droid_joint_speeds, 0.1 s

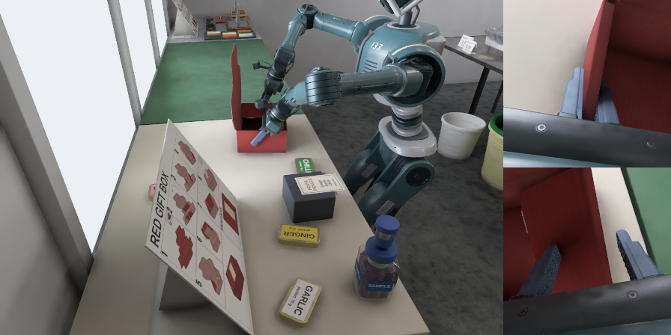R joints 104 32 -113 109 -108 66 -99, 496 -104 97, 39 1 -92, 4 -100 0, 65. L joints 97 32 -120 112 -136 65 -79, 514 122 49, 61 2 -79, 4 -100 0, 10. Torso joints 409. Base. Camera 437 1251 678, 7 -83 -55, -100 -7 -2

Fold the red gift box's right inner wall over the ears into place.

[-0.15, -0.04, -0.16, 0.06, -0.58, -0.10, 0.30, 0.61, 0.00, 0.00, 0.00, 0.00, 0.00, 0.00, 0.00, 0.95, 0.000, 0.000, 0.000, 0.00]
